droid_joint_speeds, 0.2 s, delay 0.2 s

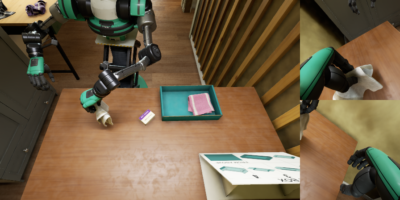R joints 43 57 -26 123 51 -69 33, 529 -190 168, 20 15 -97, 94 24 23, 53, tips 15 13 124, 21 81 125, 4 82 125, -13 81 121, -28 83 110. L joints 74 18 -37 63 77 -90 -41, 612 77 165, -7 -5 -100, -29 96 -3, 4, tips 16 -30 124, 21 -49 125, 4 -48 126, -13 -47 122, -28 -49 110. Torso joints 232. Base. Camera 941 390 774, -54 -8 -84, -15 99 0

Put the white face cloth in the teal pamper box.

[0.00, 0.00, 0.00, 0.00, -0.01, -0.01, 0.00, 0.44, 0.000, 0.000, 0.000, 0.000, 0.000, 0.000, 0.000, 0.000, 0.000, 0.000, 0.000, 0.000, 0.000, 0.000, 0.000, -0.16, 0.23, 0.09, 0.43, -0.05, 0.07, 0.30, 1.00, 0.000, 0.000, 0.000, 0.000, 0.000, 0.000, 0.000, 0.000, 0.000, 0.000, 0.000, 0.000, 0.000, 0.000, 0.000, 0.000, 0.000, 0.000, 0.00]
